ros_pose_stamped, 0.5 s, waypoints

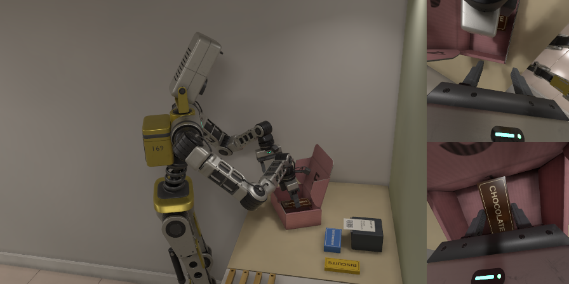R 489 -67 860, 25 1 -97, 5 -100 0, 56. L 417 43 946, 17 -17 -97, -99 -3 -16, 60. Base. Camera 47 -1762 1897, 6 92 -39, 99 -9 -6
right_pose: {position: {x: 0.4885, y: -0.0672, z: 0.8596}, orientation: {x: -0.991, y: -0.026, z: -0.129, w: 0.003}}
right_gripper: {position: 0.0559}
left_pose: {position: {x: 0.4171, y: 0.0433, z: 0.9463}, orientation: {x: 0.706, y: -0.698, z: 0.119, w: 0.002}}
left_gripper: {position: 0.0604}
base: {forward: 0.0000, left: 0.0000, turn_left: 0.000}

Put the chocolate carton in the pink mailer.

right_pose: {position: {x: 0.4894, y: -0.0681, z: 0.8215}, orientation: {x: -0.991, y: -0.026, z: -0.130, w: 0.003}}
right_gripper: {position: 0.0538}
left_pose: {position: {x: 0.4171, y: 0.0435, z: 0.9462}, orientation: {x: 0.706, y: -0.698, z: 0.119, w: 0.002}}
base: {forward: -0.0002, left: 0.0000, turn_left: 0.000}
